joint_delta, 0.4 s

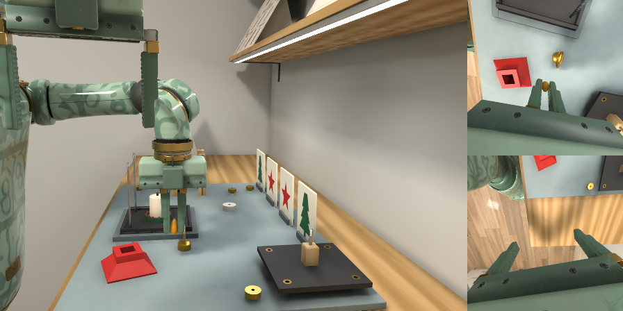R joints 137 65 -88 117 -118 149 -102, 362 -301 292, -1 1 -100, 98 18 -1, 110. L joints 104 4 -92 90 -120 107 -38, 446 -52 80, 0 0 -100, 100 -1 0, 13. Torso joints 276. Base. Camera 447 -678 322, 16 97 -18, 99 -16 2

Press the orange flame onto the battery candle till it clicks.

L541647536662522554493487 B500500500
